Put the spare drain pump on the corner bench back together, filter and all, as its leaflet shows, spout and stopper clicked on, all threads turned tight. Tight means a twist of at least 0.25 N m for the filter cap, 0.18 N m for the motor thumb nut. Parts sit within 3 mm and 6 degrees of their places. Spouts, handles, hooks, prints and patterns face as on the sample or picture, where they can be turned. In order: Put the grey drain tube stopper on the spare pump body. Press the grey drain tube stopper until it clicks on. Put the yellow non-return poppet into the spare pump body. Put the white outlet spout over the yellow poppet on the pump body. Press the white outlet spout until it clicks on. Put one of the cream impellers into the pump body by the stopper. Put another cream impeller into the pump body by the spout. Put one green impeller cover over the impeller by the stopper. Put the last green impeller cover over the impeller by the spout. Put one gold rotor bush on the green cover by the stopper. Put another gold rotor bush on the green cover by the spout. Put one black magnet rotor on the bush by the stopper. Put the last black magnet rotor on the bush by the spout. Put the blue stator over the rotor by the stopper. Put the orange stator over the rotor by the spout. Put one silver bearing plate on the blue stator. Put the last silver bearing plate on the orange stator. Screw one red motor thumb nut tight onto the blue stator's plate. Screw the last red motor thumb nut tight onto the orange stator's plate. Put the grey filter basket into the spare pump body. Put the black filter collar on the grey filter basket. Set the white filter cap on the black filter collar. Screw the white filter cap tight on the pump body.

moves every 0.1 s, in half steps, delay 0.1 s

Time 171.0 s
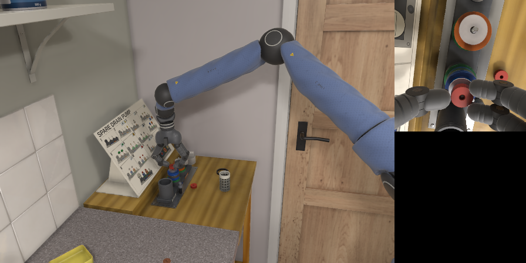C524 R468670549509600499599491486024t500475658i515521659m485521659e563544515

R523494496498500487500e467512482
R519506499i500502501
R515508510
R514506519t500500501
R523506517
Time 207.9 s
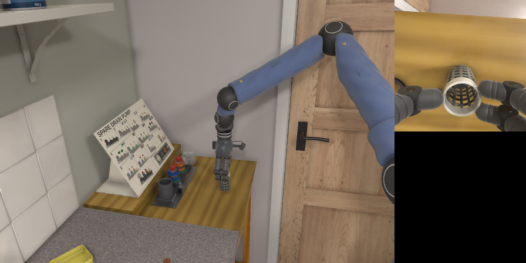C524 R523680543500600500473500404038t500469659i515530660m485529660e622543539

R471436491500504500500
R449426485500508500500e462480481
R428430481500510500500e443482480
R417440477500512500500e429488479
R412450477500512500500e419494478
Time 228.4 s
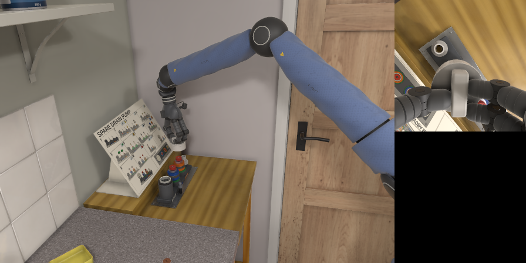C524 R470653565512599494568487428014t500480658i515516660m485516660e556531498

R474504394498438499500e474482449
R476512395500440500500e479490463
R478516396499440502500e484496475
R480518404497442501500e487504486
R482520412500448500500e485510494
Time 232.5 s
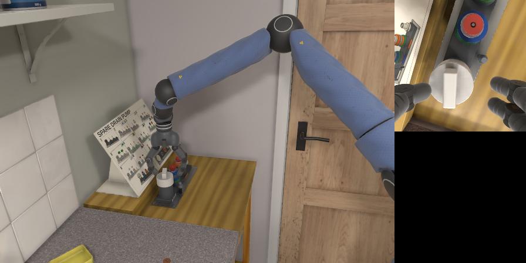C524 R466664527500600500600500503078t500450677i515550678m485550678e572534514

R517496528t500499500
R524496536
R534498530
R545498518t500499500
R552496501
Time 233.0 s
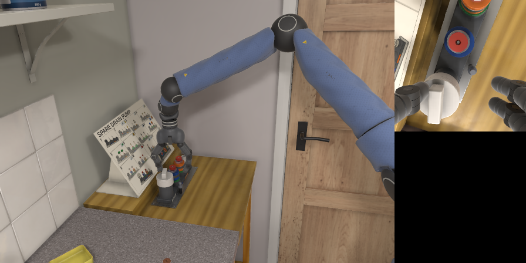C524 R472664534500600500600500503081t500447677i515551678m485551678e578534518

R548496483t500502500
R541496468
R526498457t500503500
R511498451t500503500
R493498450
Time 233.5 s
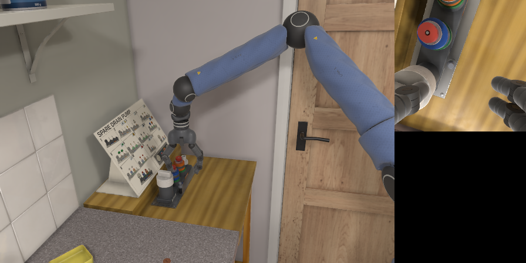C524 R481664527500600500600500502079t500449677i515551678m485551678e586532521

R477496455
R464498466
R457498483t500498500
R455498503t500497500
R460498519t500496500
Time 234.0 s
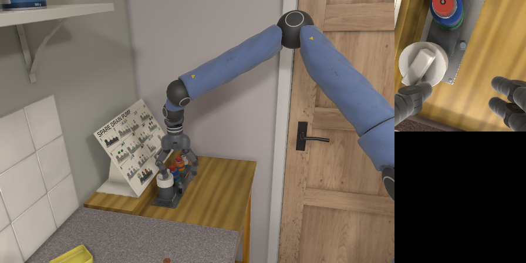C524 R473665521500600500600500503077t500451677i515551678m485551678e576533516

R470496534
R483496543t500496500
R499496547t500496500
R516498545
R531498535
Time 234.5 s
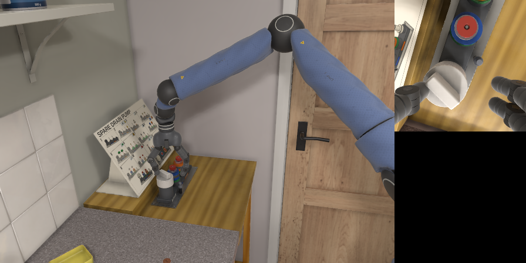C524 R468665532500600499600500503083t500445677i515551678m485550678e573535516

R543496522502500501500t500501499
R549496507
R551496491t500504500
R544498474t500505500
R533498461t500506500
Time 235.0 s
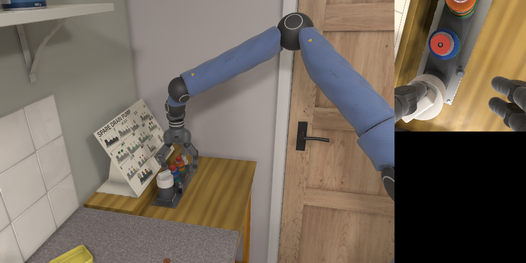C524 R478665534499600500600501503084t500444676i515551678m485551678e584533520

R517498452t500505500
R500496447t500504500
R482496454
R469498462t500499501
R460498478
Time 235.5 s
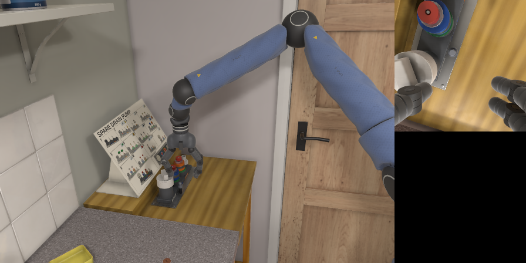C524 R479665523500600501600500503076t500452676i515551678m485551678e581532518

R456498494t500496501
R458498513t500495500
R467498530t500495500
R477496529t500495500
R483496514t500496500
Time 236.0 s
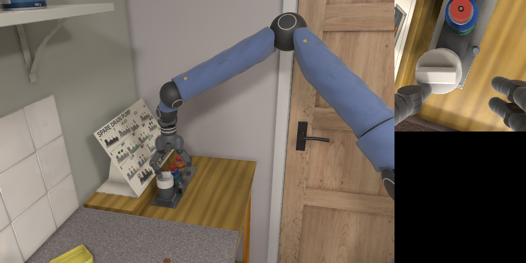C524 R468666525500600500600500503079t500449677i515551678m485550678e572534514

R489496499
hold
Rt500501500
Rt500502500
hold
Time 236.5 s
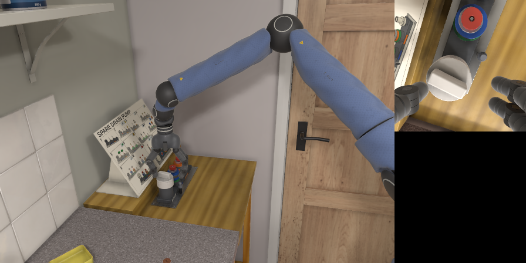C524 R466666525500600500600500503082t500446677i515551678m485550678e571534514

hold
R496496500500480500500t500504500i500496500m500496500
R489496503500458500500t500510491i500488488m500488488
R485496506500430500500t500512487m500488487
R485498506502406501500t500512485i500487484m500487484e466490463
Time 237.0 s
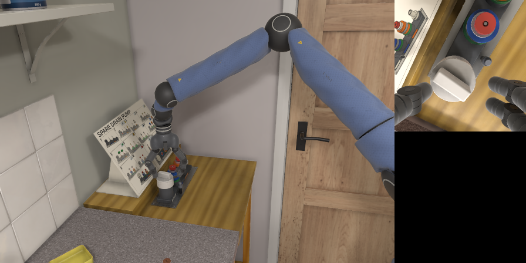C524 R463666526500600500595500532060t500457670i515540670m485539669e568532509

R488500505502394501500t500511489i500489491m500489491
R494502503501396503500i500489494m500489494
R497504501499418502500t500505497i500491498m500491498e481504489
R501508498499442502500t500503499e492524518
R503512499500470500500t500503500i500496500m500496500e494532527
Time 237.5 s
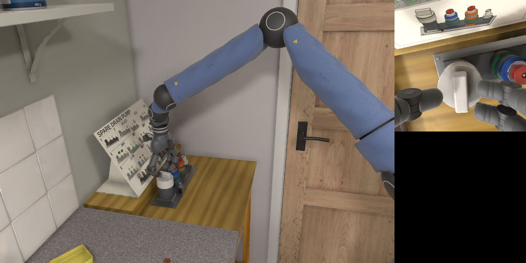C524 R461668527500600500540500592034t500469658i515525660m485525660e564530503

R503514499t500506500e494532524
R503510499t500504500i500499500m500499500
R502506497t500509497i500495498m500495498
R502502497t500501499i500498499m500499499
Rt500506497i500494498m500494498
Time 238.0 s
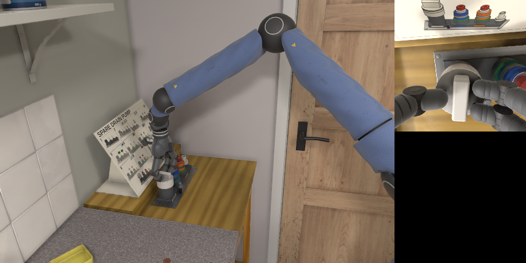C524 R461671527500600500539500592022t500477657i515521659m485521659e563533506

Rt500498502i500502501m500502501
hold
R504496497
hold
Rt500506500i500495500m500496500
Ri500495500
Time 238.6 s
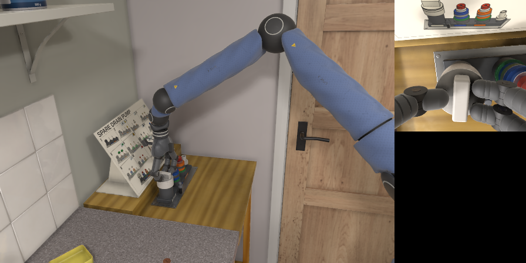C524 R461671527500600500539500592026t500475659i515523660m485523660e563533506

hold
Rt500503500i500495500m500496500
Rt500498500i500499500m500500501
Rt500504497i500495498m500496498
Rt500511493i500490495m500491495
Rt500516490i500486493m500487493
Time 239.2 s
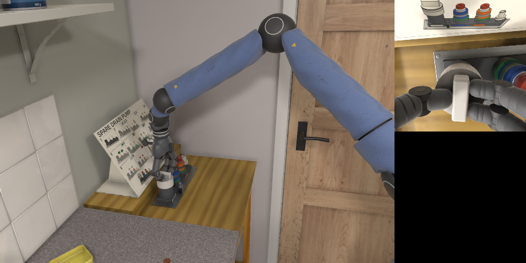C524 R461671527500600500539500592014t500481658i515517660m485518659e563533506

R502494497501508503500
R504494497501524503500t500515491i500486493m500487494
R503494499500546500500t500515492
R503494499500566500500
R502494497500576500500m500487494
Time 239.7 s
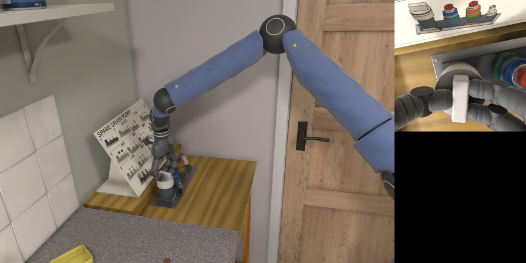C524 R461671527500600500560500580012t500483657i515517659m485517659e565536510

R504494497499580502500
R503496499499580502500
R503496499500580500500
R504496497498570499500
R504496497498552499500
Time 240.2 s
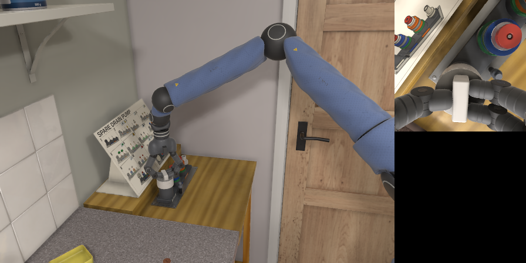C524 R461671527500600500598500520012t500482658i515516660m485517659e567543518

R503494499500538500500
R503494499502532501500
R503494499500532500500
R503494499500532500500
R503496499500532500500
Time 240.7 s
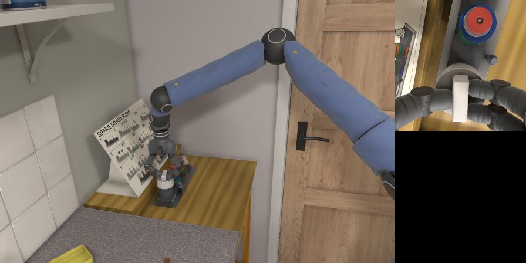C524 R461671527500600500599500486012t500482658i515516660m485517659e568546520

R504496497499532502500e497524514
R503496499499534502500
R503496499500534500500
R504496497500492500500
Rm500484492
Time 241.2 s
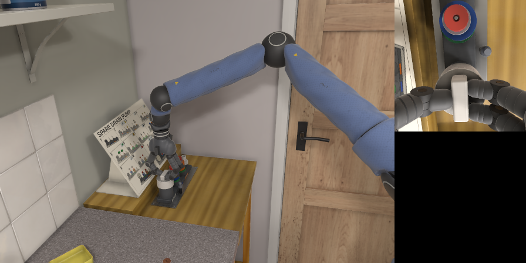C524 R461671527500600500594500465012t500482658i515516660m485518660e568548522

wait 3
Rt500510495i500491496m500491496
Rt500502499i500498499m500498499
Rt500499500i500501500m500501500
Rt500498500i500502500m500502500
Rt500497500i500503500m500503500
Rt500495500i500506500m500505500
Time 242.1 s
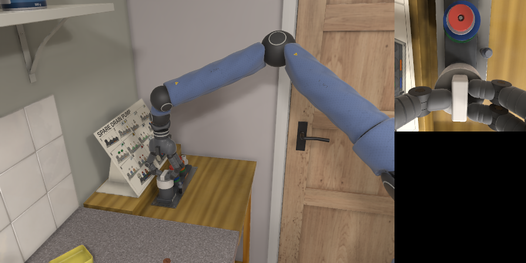C524 R461671527499600500595500469018t500479658i515518660m485520660e569548522

Rt500487501i500513500m500512500
R501496498t500489501m500510500
Rt500493500i500508500
hold
hold
